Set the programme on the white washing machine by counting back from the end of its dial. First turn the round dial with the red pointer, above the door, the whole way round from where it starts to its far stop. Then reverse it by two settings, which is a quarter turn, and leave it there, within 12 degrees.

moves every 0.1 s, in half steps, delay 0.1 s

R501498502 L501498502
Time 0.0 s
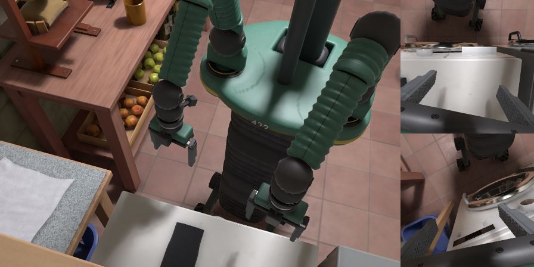C555 R480723395500600500586500449110e508604448 L543716337500600500586500449110e584609391

B495499500
B482496500
B467492500
B459490500
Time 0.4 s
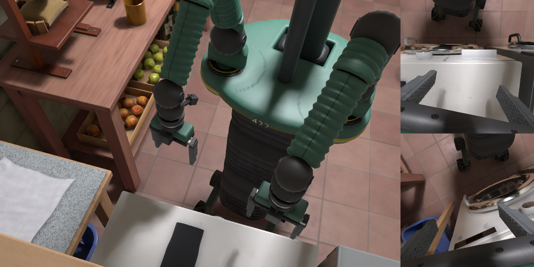C555 R481723398500600501586500449110e509604451 L545717340500600501586500449110e585609394

R502492514 L502488514 B458490500
B466492500
B481495500
hold
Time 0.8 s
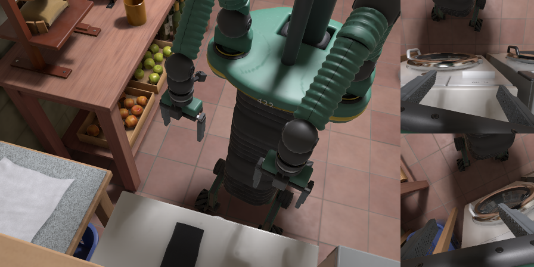C555 R486722418500600499586500449110e514604468 L550715359500600499586500449110e591608411

hold
hold
hold
hold
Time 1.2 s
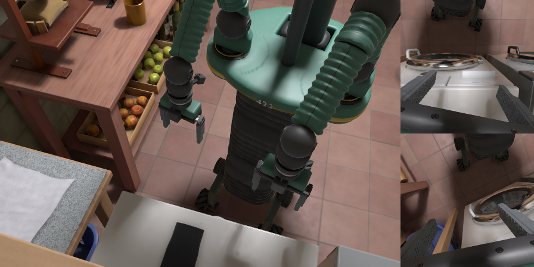C555 R486723416500600500586500449110e514604469 L550717357500600500586500449110e591609412

hold
hold
hold
hold
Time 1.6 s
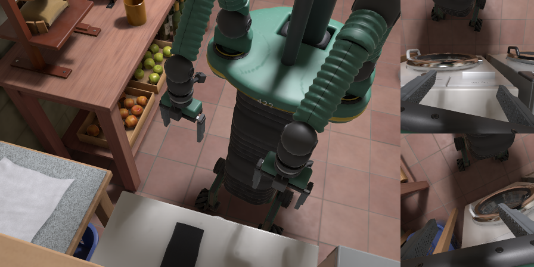C555 R486723416500600500586500449110e514604469 L550716358500600500586500449110e591609412

hold
hold
Re506502494
Re515502489
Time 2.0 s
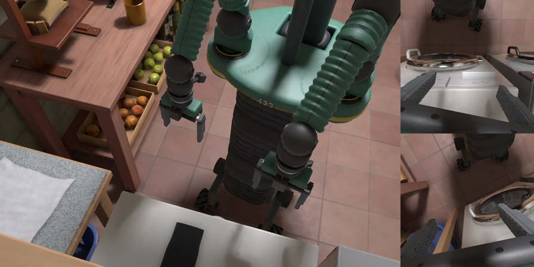C555 R486723416500600500586500449110e514604469 L550716358500600500586500449110e591609412

Re519502486
Re517502486
Re517502486
R503506497496496501460
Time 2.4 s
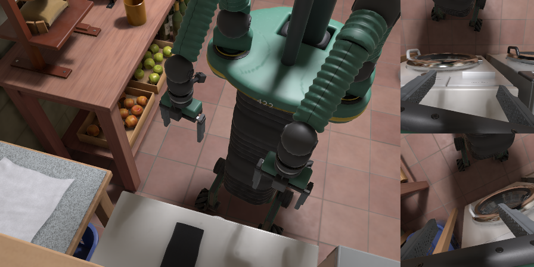C555 R486723416500600500586500449110e518604467 L550716358500600500586500449110e591609412

R506518486492488502500
R509532476487480506500
R511540467481474508500
R514544464480470508500
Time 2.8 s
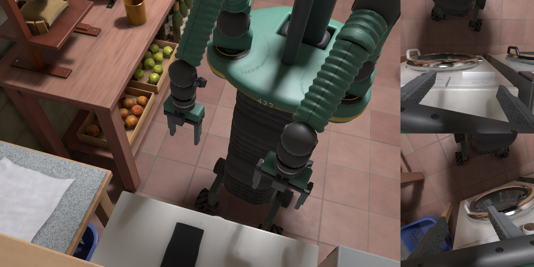C555 R487728412498600493591499459070e519605465 L550716358500600500586500449110e591609412

R516542464480468510500
R517540466478468511500
R515540468479468513500
R513538469481470512500
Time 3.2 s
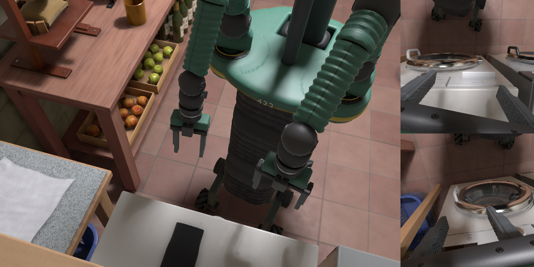C555 R490738405494597478598502481070e516607460 L550716358500600500586500449110e591609412

R515534468481470514500
R516532470479470515500
R516530470480470517500
R516528470482472516500
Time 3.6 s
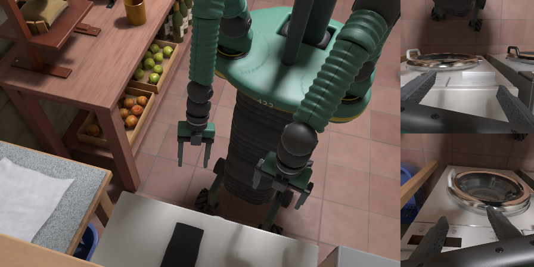C555 R493746398490593464599511502070e509611456 L550716358500600500586500449110e591608412

R516528472483472518500e467534468
R517526474483472520500e470536465
R517524474483472520500e481538460
R518522476483472520500e493540456
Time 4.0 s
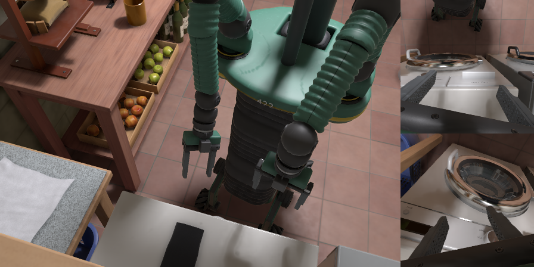C555 R496752392487586451595526520070e503617449 L550716358500600500586500449110e591609412

R516522478482474522500e498544454
R516520478482474524500e502546453
R516518478485476526500
R516514478485476526500
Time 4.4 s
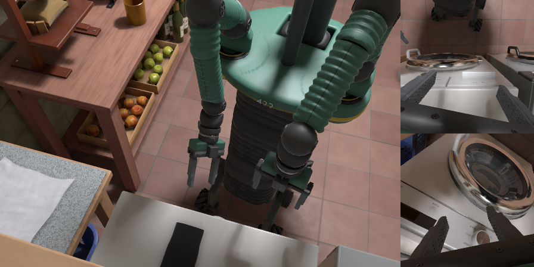C555 R499757386484577438583544533070e502626440 L550716358500600500586500449110e591609412

R517514480485478526500
R517514482485478528500
R516512483484480530500
R516510485484480530500
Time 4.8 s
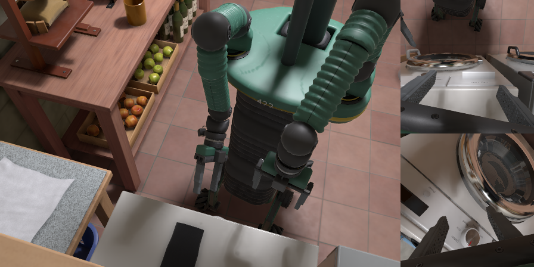C555 R503761382481567428567563540070e506636430 L550716358500600500586500449110e591609412

R516508485486482529500
R516506485486484529500
R515506487487484531500
R515504487485484532500
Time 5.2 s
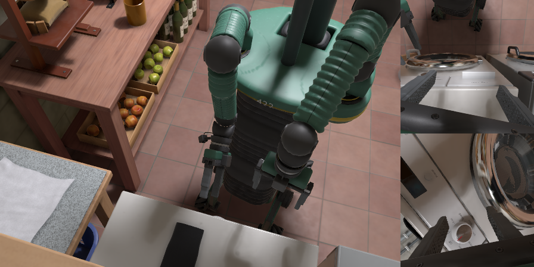C555 R506763378478554419546579541070e513648422 L550716358500600500586500449110e591609412

R515502489485486532500
R517502488485488534500e528558481
R516500491487490533500e515558487
R515498493487490533500e505554490
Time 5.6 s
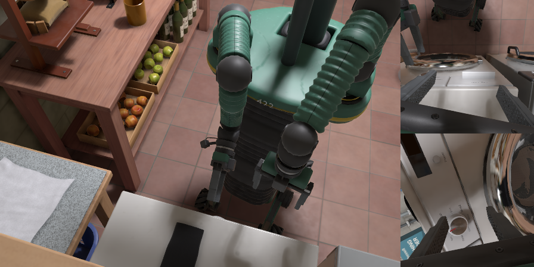C555 R509764375475540412521591536070e521660418 L550716358500600500586500449110e591609412

R515498493485492534500e501556491
R515496493485494534500e500556494
R513494494485494534500e499554496
R511494496487494531500e496550499 Le499502498
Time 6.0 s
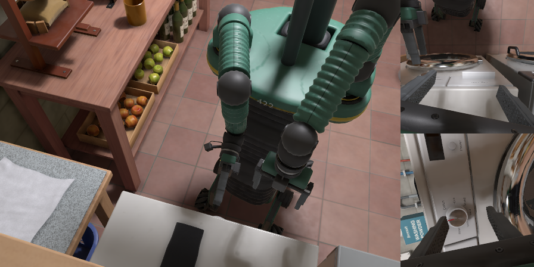C555 R513764374472525407496596527070e522671416 L550716358500600500586500449110e591608412

R508494498489496526500e500540500
R504494499493498517500e500524500
hold
hold
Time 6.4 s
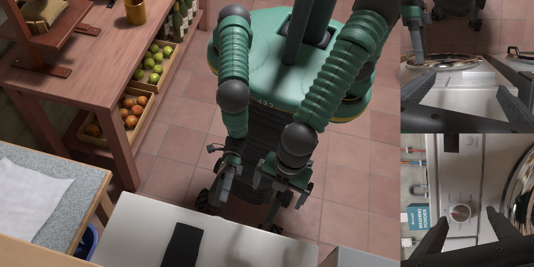C555 R514764373471514405479596521070e522679416 L550716358500600500586500449110e591608412

R501496502500500500500
hold
R502498499
R501496483494500502500
R500492466487502504500
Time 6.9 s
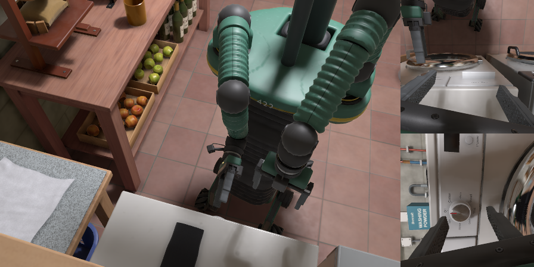C555 R514763372471514405479596520070e522680416 L550716358500600500586500449110e591609412

R498490453483502505500e494522502
R496490445485502505500e490524503
R492492448489502504500
R493494456494500502500
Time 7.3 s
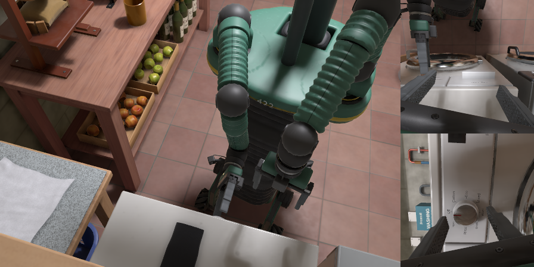C555 R513762361470502405476597510070e522684416 L550716358500600500586500449110e591608412

R492494469
R494496481
R496498493
R499498498
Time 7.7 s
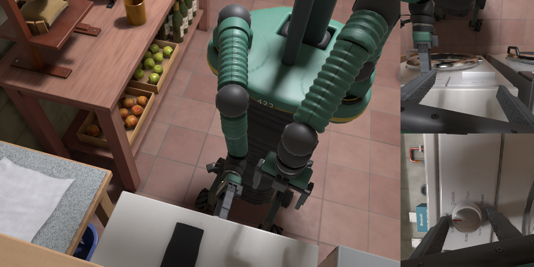C555 R512762355470500405475597508070e522684416 L550716358500600500586500449110e591609412

hold
R501496502
R499496503498500501500
hold
hold
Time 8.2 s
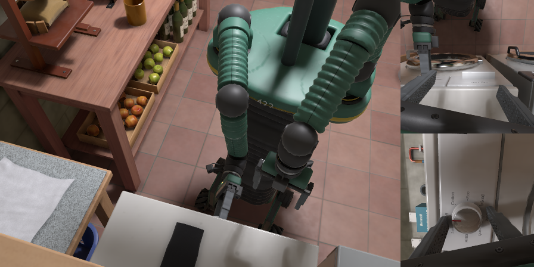C555 R512762355470500405475597508070e522684416 L550716358500600500586500449110e591609412

R501498502499500498460
R501498502499500498460
R501496502500500500460
R499498503500500500460
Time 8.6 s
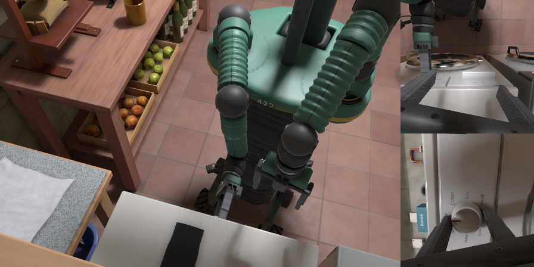C555 R512762355470500405476597507051e522685416 L550716358500600500586500449110e591609412

R499498503500500500490
R499498503501500502490
R501498502498500492490
R501496502493500477500
R501496502485500452500
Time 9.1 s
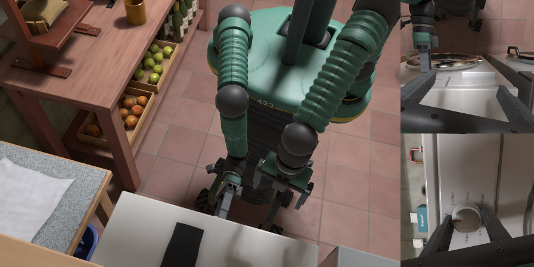C555 R512762355470500405478597507051e521685416 L550716358500600500586500449110e591609412

R501496502476500422500
R499496503469500401500e429512514
R499496503468500395500
R499496503466500395500
